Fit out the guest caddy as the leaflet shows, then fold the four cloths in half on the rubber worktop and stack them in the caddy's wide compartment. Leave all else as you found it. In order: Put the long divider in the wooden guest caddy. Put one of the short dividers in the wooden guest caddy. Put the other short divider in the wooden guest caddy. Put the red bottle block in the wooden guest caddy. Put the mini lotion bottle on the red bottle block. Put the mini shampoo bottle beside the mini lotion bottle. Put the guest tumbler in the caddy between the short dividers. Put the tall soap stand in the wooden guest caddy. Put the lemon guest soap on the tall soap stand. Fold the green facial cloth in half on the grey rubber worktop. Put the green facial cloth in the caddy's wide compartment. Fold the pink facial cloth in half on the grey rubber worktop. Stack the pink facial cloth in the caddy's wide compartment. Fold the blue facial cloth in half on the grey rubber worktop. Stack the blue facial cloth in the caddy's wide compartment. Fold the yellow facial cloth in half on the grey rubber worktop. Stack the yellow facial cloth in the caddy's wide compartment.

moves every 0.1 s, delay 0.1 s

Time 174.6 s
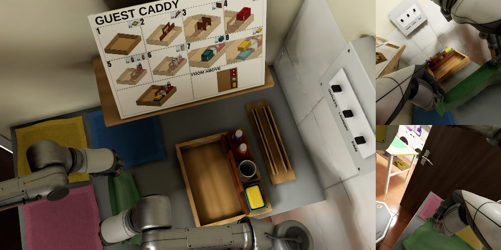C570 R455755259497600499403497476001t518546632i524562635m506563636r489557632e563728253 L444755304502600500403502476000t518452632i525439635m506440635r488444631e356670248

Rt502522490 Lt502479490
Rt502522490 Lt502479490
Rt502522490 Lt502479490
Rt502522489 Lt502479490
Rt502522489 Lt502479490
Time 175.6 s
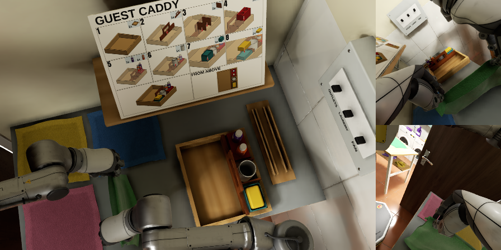C570 R455755259497600499403496476001t518546632i524563635m506563636r489557631e563728253 L444755304502600500403502476000t518452632i525439635m506440635r488444631e356670248

Rt502523489i498482493 Lt502479490
Rt502523489 Lt502479490
R500498499t502523489 L501498499t502479490
R497494498t502523490 L497493498t502479490
R493489496t502523490 L493488496t502479490
R490486495t502523490 L491486495t502479490
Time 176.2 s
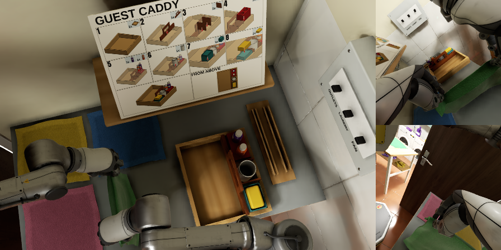C570 R453753259497600499403496476001t518546632i524562636m506563636r489557632e561727254 L442752304502600500403502476000t518452632i525439635m506440635r488444631e355670246

R491486496t502523489m500489495r500499500 L491487496t502479490
R497494498t502523489 L497494498t502479490
R504502500t502523489 L504502500t502479490
R511510501t502523489r500498499 L511510502t502479490
R515514502t502523489 L514514502t502479490e513503513
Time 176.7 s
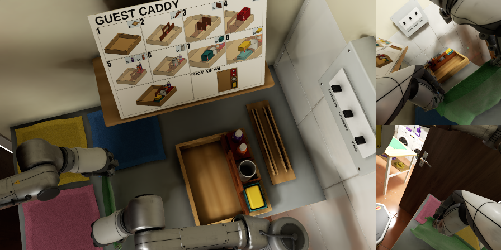C570 R452750259497600499403496476001t518546632i524562636m507563636r489557632e559725255 L441750303502600500403502476000t518452632i525439635m506440635r488444631e353669245

R516516502t502523489 L515516502t502479490
R515517502t502523489 L516516502t502479490
R515518502t502523489 L516518502t502479490
R516518503t502523489 L516519502t502479490
R519519503t502523489 L518519503t502479490
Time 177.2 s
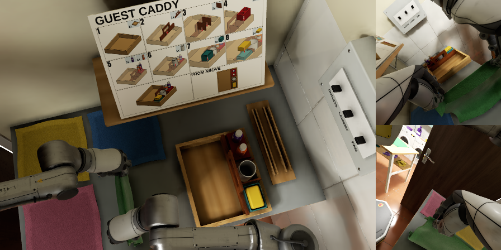C570 R461761261496600499403496476001t518546632i524562636m507563636r489556632e568732249 L450762306501600500403501476000t518452632i525439635m506440635r488444631e362673253

R520519503t502523489 L520518504t502479490
R522519504t502523489 L522518504t502479490e524506517
R523519504t502523489 L523518504t502479490e526506517
R524519505t502523489 L524518504t502479490
R523519505t502523489 L523519504t502479490
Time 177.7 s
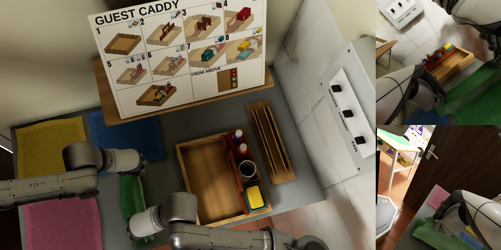C570 R473772264496600499403496476001t518546632i524562636m507563636r489556632e578738242 L462772308501600500403501476000t518452632i525439635m506440635r488444631e374676262

R520518504t502523489 L520519504t502479490
R517518503t502523489 L517518503t502479490
R513518502t502523489 L513517502t502479490
R508517501t502523489 L508517500t502479490
R502516499t502523489 L501516499t502479490
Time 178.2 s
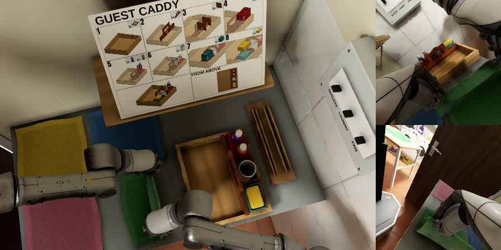C570 R481783266496600499403496476001t518546632i524562636m507563636r489556632e584742236 L470783311501600500403501476000t518452632i525439635m506440635r488444631e384682267

R496516498t502523489 L496516497t502479490e505507503
R492515497t502523489 L492516496t502479490e502507502
R490514496t502523489 L490514496t502479490e498509501
R487514495t502523489 L488514495t502479490e494512500
R486514495t502523489 L486513494t502479490e487516498
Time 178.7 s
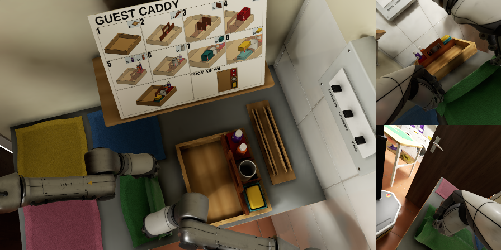C570 R477792264497600498403496476001t518546632i524562636m507563636r489556632e580747235 L466792310502600500403502476000t518452632i525438635m506440635r488444631e384685268

R484512495t502523489 L483513494t502479490e482519496
R482512494t502523489 L482513493t502479490e482517495
R483510494t502523489 L485510493t502479490e486514496
R488506495t502523489 L488506495t502479490e488511496
R494503497501500500500t502523489 L493503496t502479490e494507498
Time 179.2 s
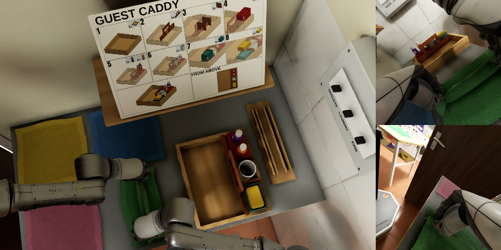C570 R469798263497600498403496476001t518546632i524562636m507563636r489556632e574752236 L458797308502600500403502476000t518452632i525438635m506440635r488444631e376692266

Rt502523489 Lt502479490e499505500
Rt502523489 L502499498t502479490
Rt502523489 Lt502479490
R500499498t502523489 Lt502479490
R498501498t502523489 L498502497t502479490
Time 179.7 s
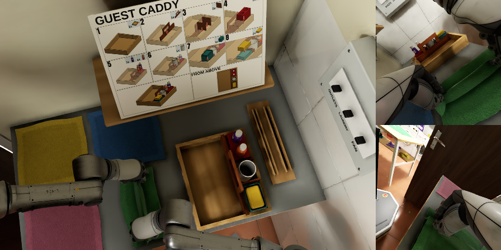C570 R468798262497600499403497476001t518546632i524562636m507563636r489556632e573753237 L457798307502600500403502476000t518452632i525438635m506440635r488444631e374693265

R495505498t502523489 L495506496501499500500t502479490
R494508497500499500500t502523489 L493508496t502479490
R494508497t502523489 L492508496500499500500t502479490e494512498
R494508498t502523489 L492508496t502479490e492515497
R494509497t502523489 L492508496500499500500t502479490m500509496r500501500e493513497
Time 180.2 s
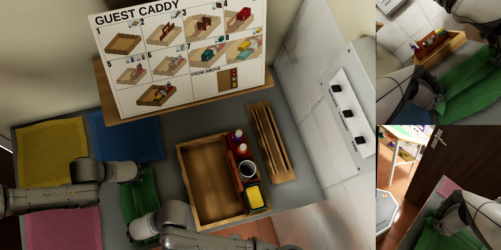C570 R465802262497600499403497475001t518546632i524562636m507563636r489556631e570755237 L453802307502600500403502475000t518452632i525439635m506439635r488444631e371696264

R495507497500499500500t502519492i499485494m499491496r500501500 L494506496t501483492i497515494m500507497r500499500e494509497
R496503498t500508498i500491497m499494498r500503500 L495503497t500494498i498508497m500504498r500497500e498503499
R497501498t498493501i500501499m499501499r500508500 L495502497t498508502i499499500m500497500r500492500
R497501498t499493502m500499499r500505500 L496502497t498510502m500499500r500495500
R497501498t498490502i500502500m500502499r500506500 L496502497t498513503i500498500m500496500r500493500
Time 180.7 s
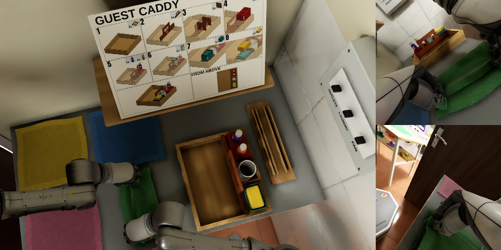C570 R462804261497600499403497474004t517542633i524563635m506563635r489563632e567757237 L450803306502600500403502474003t517457633i525437635m506438635r488439631e367699262

R497501498t498491502r500502500 L496502497t499507502i500499500m500498501r500498500
R497501498t498488501i500504500m500505499r500505500 L496502497t499505501i500496500m501495500r500495500
R497501499t499491501i500501500m500501500r500501500 L497502497t500501500i500498500m501498500r500499500
R497501499t498490501i500503500m500503501r500503500 L497502497t499504500i500495500m501495500r500496500
R498501499t498488500i500505500m500505500r500505500 L496502497t499507499i500492500m500492500r500494500
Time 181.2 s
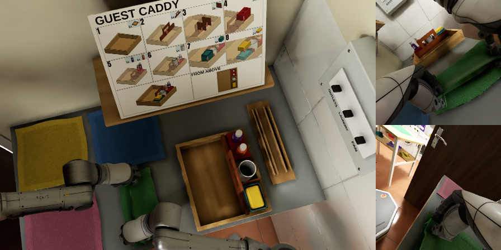C570 R460804260497600499403497474017t516533634i525566636m506567635r489567632e566757238 L448803306502600501403502474015t516464635i525433635m507433635r488434631e366699261

R499501500t497484500i500508500m500508500r500509500 Lt498512499i500488499m500488499r500491500
Rt497483499i500509500m500509500r500509500 Lt498512499i499487499m499487499r501491500
Rt498486499 L500501498t499506500i499489500m499489499
Rt499492500 Lt500501500i500492500
Li500496501r500499500
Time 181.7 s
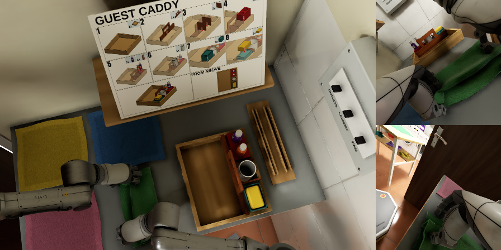C570 R459804261497600499403497474044t513517633i525577635m506577635r489577632e565757238 L447804305502600500403502474042t514476634i524419634m506418634r489423631e366699261

Rt500500501 Li501498501m500499501
Rt500502501 Li501500501m500501501
Rt500503501 Li501502501m500502502
Rt501505501 Li500503500m500503501
Rt501506500 Li500503500m501504501
Rt501506500 Li500503500
R500498498t501507500 L501498497i500504500m501504500
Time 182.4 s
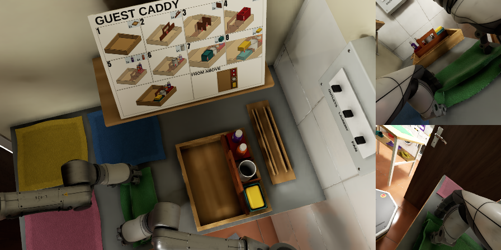C570 R460804261497600499403497474042t513519635i525577636m506577635r489577632e565757238 L447804305502600500403502474039t514475634i525420635m506420636r489423631e366698261

R500493498t501507500 L501493497m500503500
R500488499t501506499 L500488498i500504500m500503500
R500485499 L501485498i500502500m500501500
R503484499t500499500 L504484498
R507486501 L508486499i500499500
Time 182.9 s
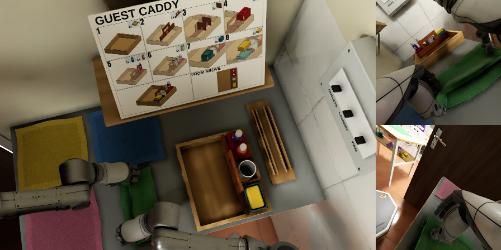C570 R459800260497600499403497474034t515527634i525577636m506577635r489577632e566755239 L447800305502600500403502474035t514475634i525424635m507424636r489423631e365696260

R513489502 L513488501
R518491503t500499500 L519490503m499499500
R519493504 L520493503
R516495503 L517496502e515498508
R511497501 L512497500e511499506
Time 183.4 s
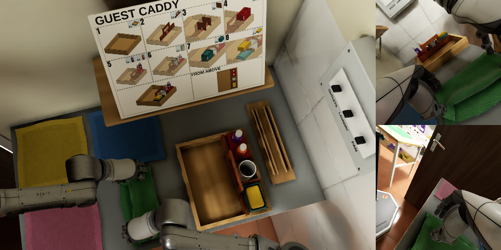C570 R467794262497600499403497474036t514525634i525577636m506577635r489577632e572751239 L454794307502600500403502474036t514475634i525423635m506423636r489423631e369693262

L505498499
hold
L500500498
hold
R504501501500500501500t500501500i500499500m500499500r500499500 L504500499500500501500i500501500m500501499r500501500
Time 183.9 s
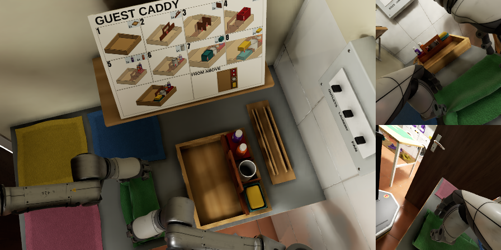C570 R469793263497600499403497474036t514525634i525577636m506577635r489577632e574750238 L457793308502600500403502474036t514475634i525423635m506423636r489423631e371693264

R509502504499500503500 L510502501500500503500t500495499i500503499m500502499
R515505506499500505500t501503500i500497500m500496500r500497500 L518505503499500505500t500500501i500501500
R520508508498501507500t501507498i500496499m500498499 L523507504498500506500t500497500i500502500m500503500r500502500
R521509508498501508500t500501500i500499500m500499500 L523508505498500507500t500495499i500503500m500501500r500504500
R516509506498500508500t500502500i500497500m500497500r500497500 L517508504499501508500t500499500i500501500r500501500
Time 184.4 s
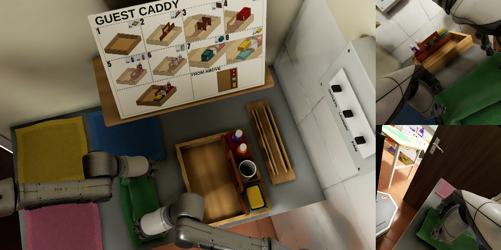C570 R475796266490599497404489475030t515528634i525574635m506574635r489575632e579751233 L463796309495600498403495475032t515474634i525425635m506425635r489424631e379694267

R509510503499500506500t500507499i499496500m500497500 L510509501499501506500t500498500i500503500m500503500r500503500
R503510501t500499500i500499500m500499500 L504510499499500503500t500493499i500504499m500502500
R501510499t500502500i500499500m500499500 L500510499t500501500i500501500m501500500r500501500
R500510499t500509498i500494499m500496499 L500510499501500500500t499500500i500500501m501500500r500501500e506508502
R500509499t500499501i500499500m500499500 L500509499t500492498i499505499m500503499e506507502
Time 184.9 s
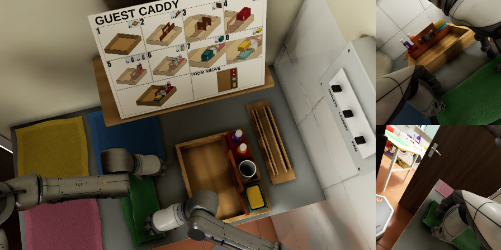C570 R479802267481598495405481475025t515531634i525571635m506572635r489572632e583755228 L468802311486599496404486476022t516467633i525430635m506428635r489428631e389697271

R500507499i500501500 L501506499t500501500i500500501m500501500e504505501
R500504499 L500504498t500498500i500503499r500502500
Lt499505502i501497501m500499501r500499500
Lt499504502r500499500
Rt499496500 Lt499505501
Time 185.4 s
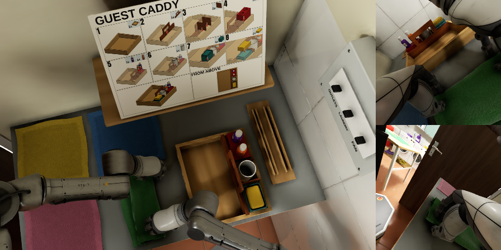C570 R480805268481598496405481475021t516533634i525570635m506571635r489572632e582756228 L468805311487599497404486475021t516467634i525431635m507428635r489429631e390699271

Rt499495501i500501501 Li500498500
Rt500497501m500500501r500498500 Lt500501500i500501500m500501500r500501500
R499501498t500498500m500501500r500497500 L499500499t500499500r500504500
R498501498t500506499i500496499m500498500r500494500 L498500498t501493498i500504499m500502499r500507500
R497501498t501514496i499491497m500495498r500495500 L497500498t501484496i499508498m500504499
R496501498t502521494i499488496m500493498 L497500498t502475492i498513496m500507498
R497500498t502520493i499488496m500494498r500498500 L498499498t502475490i498513495m500507497
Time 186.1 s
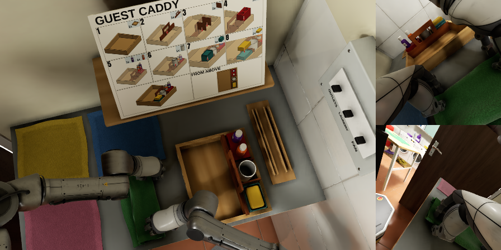C570 R479805267481598496405481475015t516537633i524568635m506569635r489567632e582756228 L468805311486599497404486475016t516465633i525434634m506430635r489434631e390699271

R498499498t501518492i499489496m500494498r500498500 L498499498t501480492i499512496m500506498r500502500
R498499498t501516493i499489496m500494498 L498499497t501483493
Rt501516493i499488496r500498500 L497499497t501483493m500504499
R498500499t501516493r500498500 L497500498t501482492i498513495m500505499r500502500
R498500499t501516493i498487496m500495499r500498500 Lt501482492i498514495r500503500
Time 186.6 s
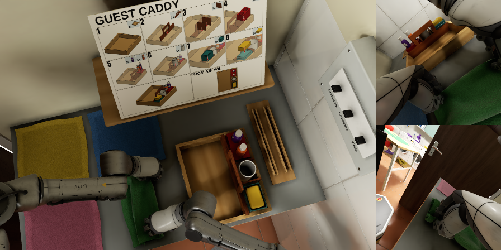C570 R478805267481598496405481475000t518547630i524564634m507563633r489564632e581757228 L467805310487599497404486476001t518454631i525437634m507436633r489437631e389698271

Rt501517493r500498500 Lt501482492
Rt501517492m499494498 Lt501482492i498515495m499506498
Rt501518492i498486495r500498500 Lt501481492r500501500
Rt501519492m500494498r500498500 Lt501481491r500501500
Rt501519492m500494498 Lt502480491i498516494m500506498r500502500
Rt501519492i498486495r500498499 Lt502480491
Rt501519491i498485494m500493497 Lt502480491
Rt502520491 Lt502480491m500507498
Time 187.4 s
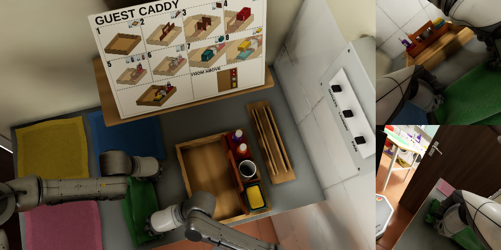C570 R478805267481598496405481475000t518547631i524563635m507561634r489559631e581757228 L467804310487599497404486476000t518454631i526438635m506437634r489441631e388698271

R499498499500500499500t502520491r500499500 L498499499t502480491
R498493499500500498500t502520490 L497494498500500499500t502480491
R496486498500500498500t502520490 L496487498501500498500t502479491r500501500
R495479498501500497500t502520490i499484494 L495479497501500496500t502479491i496516494
R495475497501500496500t502520491 L495475497501500496500t502479491i496517494m500507497
R495474497501500496500t502520491i498484494 L496474497501500496500t502479490r500501500
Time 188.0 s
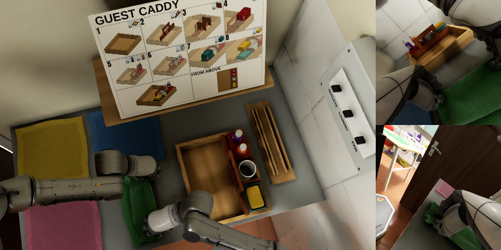C570 R476798267485599496404485475000t518547631i525563635m507561634r489558631e580752232 L465798310491600497404491475000t518453632i525437635m506437635r489442631e382694268

R496474498501500496500t502520491r500499500 L496474497501500496500t502478490i497518493m499508497e490487495
R497474499501500496500t502521490m499492497 L496474497501500497500t502478490r500501500
R497474498501500497500t502521490 L497474498501500497500t502477489
R497475498501500497500t502521490i497484494r500499500 L497474498501500497500t502477489i498519492m500508496r500501500
R497474498501500497500t502521490 L498474497501500497500t502477489
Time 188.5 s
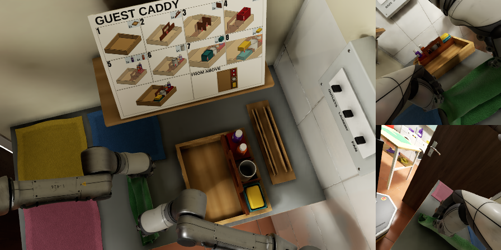C570 R474785266492600498404492475000t518547632i525562635m507561634r489558631e579745237 L463785310497600499403497475000t518454632i524438636m506439635r489443631e377687265

R498475498500500497500t502521490 L498475497500499497500t502477489
R500475499500500497500t502522490 L501476498500500497500t502477489i495518493e495492496
R503476500t502522490i498484493 L504476500t502477489e500490498
R507477501t502522490 L508476500500500500500t502477489i495517493
R511477501t502522490m500492497r500499500 L511477501t502477489i496518492r500501500
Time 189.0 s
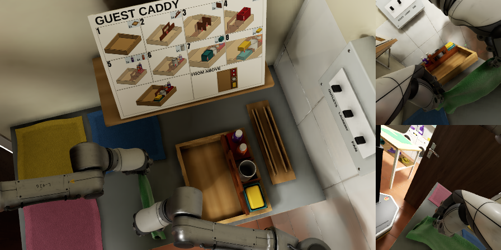C570 R475771266497600499403497475000t518547632i525562635m506561635r489557631e579735242 L464770310502600500403502475000t518454632i526439636m506439635r489444631e372680262

R512479502t502522490 L512479502t502476489
R511484501t502522489 L511484501t502476489
R507490501t502523489i496483493 L507490500t502477489
R503495500t502523489m499492496 L504495500t502477489m500509496
Rt502523489 L501498499t502477489
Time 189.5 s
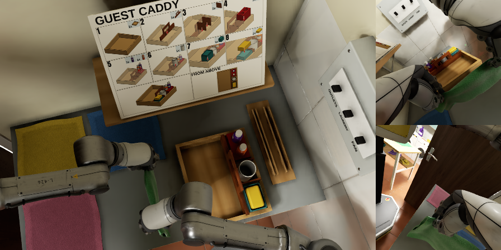C570 R480762268497600499403496475000t518547632i526562635m507561635r489556631e582730242 L468762311502600500403502475000t518453632i526439636m506439635r489445631e375677262

Rt502523489 Lt502476489
Rt502523489 Lt502476489
Rt502523489 Lt502476489
Rt502523489 Lt502476489
Rt502523489 Lt502476489
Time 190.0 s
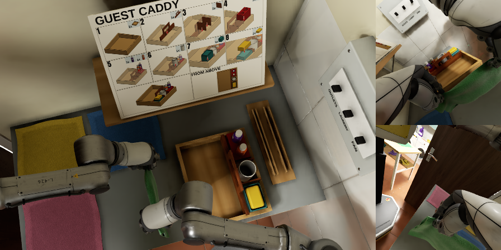C570 R480762268497600499403497475000t518547632i525562635m506561635r489556631e582730242 L469762311502600500403502475000t518453633i525438636m507439635r489445631e375677262

R499500498t502523489 Lt502476489i496519492
Rt502523489 Lt502476488r500501500
Rt502523489 Lt502476488
Rt502523489 Lt502476488
Rt502523489 Lt502476488
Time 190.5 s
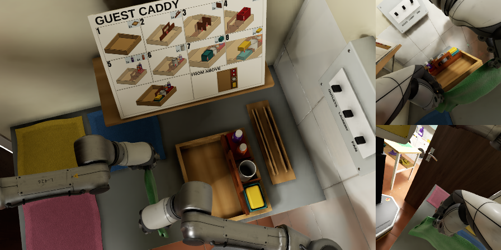C570 R479762267497600499403497475000t518547632i525562635m506561635r489556631e582730242 L469762311502600500403502475000t518453633i524438636m507439635r489445631e375677262

Rt502523489 Lt502476488
Rt502523489 Lt502476489
Rt502523489 Lt502476489
Rt502523489 Lt502476488
Rt502523489 Lt502476488
Rt502523489 Lt502476488
R500501499t502523489 L500501499t502476488
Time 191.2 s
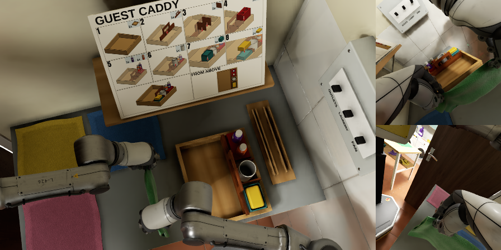C570 R479762267497600499403497475000t518547632i525562635m506561635r489556631e582730242 L469762311502600500403502475000t518453633i524438636m507439635r489446631e375677262

R500508499t502523489 L500508499t502476488
R500516499t502523489 L500516498t502476488
R499523498t502523489 L499523498t502476488e506510505
R498527498t502523489 L497527498t502476488
R496527498t502523489 L496526498t502476488
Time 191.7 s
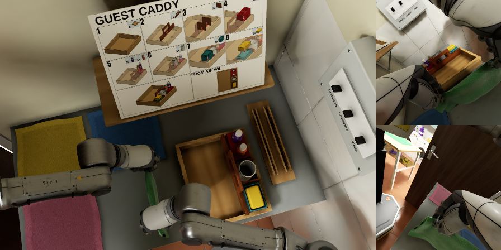C570 R479772267497600498403496475000t518547632i525562635m506561635r489556631e582736240 L468772311502600500403502475000t518453633i524438636m507439635r489446631e376681264

R494525497t502523489 L494525497t502476488
R492522496501500500500t502523489 L492523496t502476488
R490520496t502523489 L490521495501500499500t502476488
R488519496501500499500t502523489 L487519495t502476488
R485518495501500498500t502523489 L485518495501500498500t502476488e492512498
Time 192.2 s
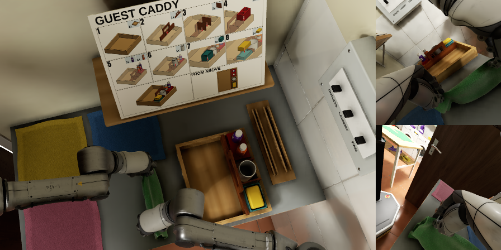C570 R474785266498600499403497475000t518547632i525562635m506561635r489556631e577744239 L463785310503600501403503475000t518453633i524438636m507439635r489446631e374689264

R483517494501500498500t502523489 L483517494501500497500t502476488
R482516493501501498500t502523489 L483516493t502476489
R482516494501501498500t502523489 L483516493500499498500t502476489
R483515494501500498500t502523489 L483516493501499497500t502476489
R483515494501500497500t502523489 L482517493501500498500t502476488i497520492
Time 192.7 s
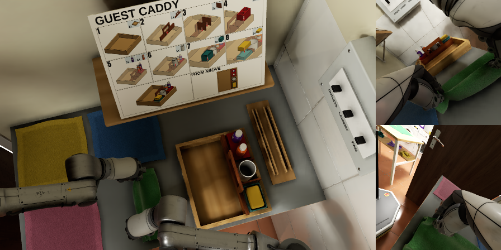C570 R465794264502600500403501475000t518547632i525562635m506561635r489556631e570749241 L455793307507600501403507475000t518453633i524438636m507438635r489446631e368693262

R482515494501500497500t502523489 L482516493501500498500t502476488m499510496
R483515494501500498500t502523489 L484514494501500498500t502476488
R486513494502500498500t502523489 L486512494501500498500t502476488
R489509496t502523489 L490510494500500498500t503476488i498521491
R492506496t502523489 L493507496t503475488
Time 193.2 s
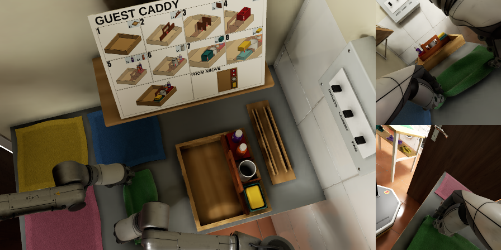C570 R456802261507600502403507475000t518547632i525562635m506561635r489556631e559754243 L445802305512599503404512475000t518453633i525438636m506439636r489446631e359701257

R496504497500500500500t502523489 L496504497t503475488
R499502498t502523489 Lt503475488i494519492m500510495r500501500
R500501499t502523489 L501500498t503475488
Rt502523489 Lt503475488
Rt502523489 Lt503475488
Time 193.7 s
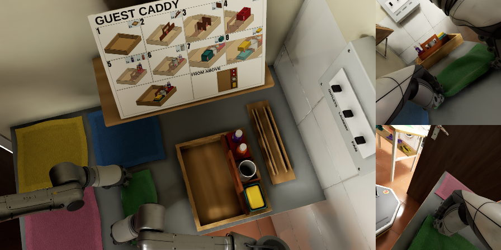C570 R454804261507600502403507475000t518547632i525562635m506561635r489556631e557755243 L443804305512599503404512475000t518453633i526439636m506439636r489447631e358703256

Rt502523489 Lt503475488
Rt502522490i498484494m500492497 L500500498t502476489
R500499498t501512495i499489496m500496498r500503500 L499500498t501486494i497512495m500505497r499496500
R498499498500500499500t499499500i499497499m500500499r500506500 L498499497501500499500t500499499i498505498m500502499r499494500
R497499498t498488502i499505500m500506501r500508499 L497499497t498510501i499497499m500497499r500493500
R497499498501500499500t498491502i499501500m500503501r500505500 L497499497t499508502i499501499m501500500r500494500
R497498498t498489502i500505500m500505501r500506500 L498498497t498510501i499497499m501496500r500493500
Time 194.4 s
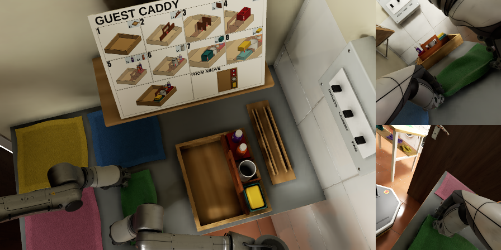C570 R453804261508600501404508475003t517543633i525562635m507562635r489561631e556754243 L442803304513599503404514475001t518456633i525438636m506438635r488441631e356703255

R498496498t499491501i500506500m500506500r500507501 L499496498500500499500t498509500i500494499m500494500r500491500
R499493498500500499500t499493500i500507500m500507500r500507500 L500494498t499508500i500491500m500492500r500490500
R500492499r500505500 L501492498500500499500
R501492499m500502500 L502491498501500499500r500497500
R501492499500500499500 L501492498
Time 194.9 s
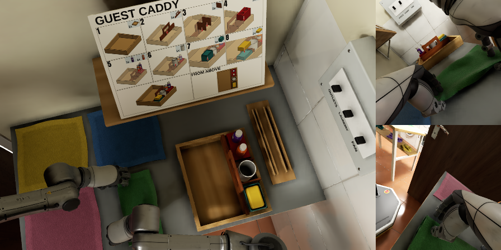C570 R452802260509600502404510475024t515530634i524571636m507571636r489571631e554753244 L441801304515599503404515476023t515469634i525430635m507430635r489429631e354704253

hold
hold
L502499498
hold
hold
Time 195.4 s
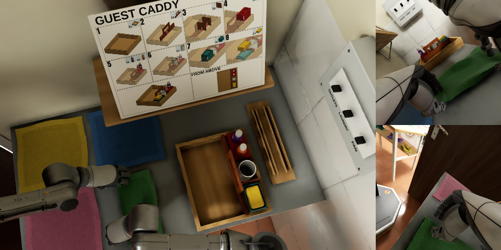C570 R452800261510599502404511475025t515530634i524571636m507571635r489572631e554752245 L441800304515599504404516476024t515470635i525429635m507429635r489428631e353703253

hold
R501501498 L501500498
R501503498 L501503498
R500505499 L501505498
R500507499 L501506499
R500508499 L501507498e504507503
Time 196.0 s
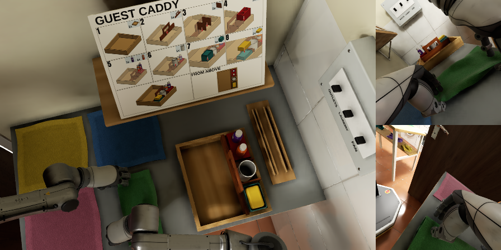C570 R452802260510599502404511475025t515530634i524571636m507571635r489572631e554753245 L441801304515599504404516476025t515470635i525429635m507429635r489428631e354705253

R501507498 L501507498e504506503
R501505498 L502505498
R501504499t500502500i500498500m500498500r500498500 L502504498t500498500i500501500m500502500r500501500
R502502499t500504499r500495500 L502502498t500496499m500501500r500504500
R503501499t501510498i500495499m500497499r500494500 L503501499t501490498i499504499m500502499r500506500
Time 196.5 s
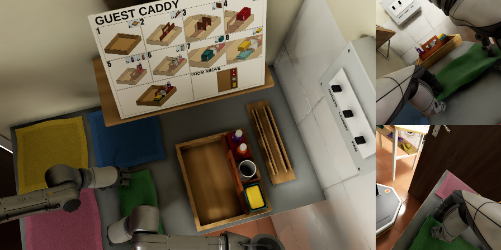C570 R452805260510599502404511475024t515530634i524571636m507570635r489571631e554754244 L441804304515599504404516475024t515470635i525429635m507430635r489429631e355706254

R503501500t501503500i500497500m500497500r500498500 L504501499t502481495i499508498m500505498
R503500500t500504499i500497499m500499499r500497500 L504500499t502482494i499509497
R503500499t501512497i500494498m500496499r500497500 Lt502479492i499512496m499506498
R503500499t500500501i500498500m500498500 L502500499t501482492i499512496m499506498r500502500
R503500499t500501501i500498501m500497501r500495500 L503500499t501484493
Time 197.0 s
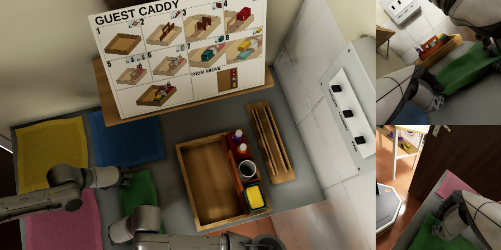C570 R453805261511599502404511475015t516535633i524565634m507567634r489565631e555754244 L442805304515599504404516476004t518454630i524435634m507433634r489435631e356706254

R503500499t499495501m500497501r500495500 L504499499t501485493i498512496m500507498
Ri500496500m500496500r500495500 Lt501484493i498513496r500501500
Ri500495500m500495500r500495500 Lt501484493m500507498r500501500
Ri500495500m500495500r500495500 Lt501483493m500507498r500502500
Ri500495500m500495500r500495500 Lt501483492i499514495
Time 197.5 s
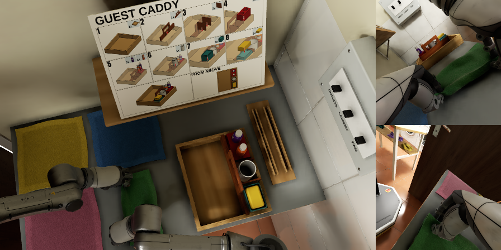C570 R454805261510599502404511475009t516536633i524561635m507562635r489559631e555754243 L443805304515599504404516476002t518453631i524435634m506435634r489437631e356705255

Ri500495500m500495500r500494500 Lt501482492m500508498r500502500
Ri500494500m500495500 Lt501482492
Ri500494499m500494500 Lt501482492i498514495
Rt500501500m500498499 Lt501481492i498515495m500508497r500501500
Rt501514497i498492497m499496498 Lt501481492
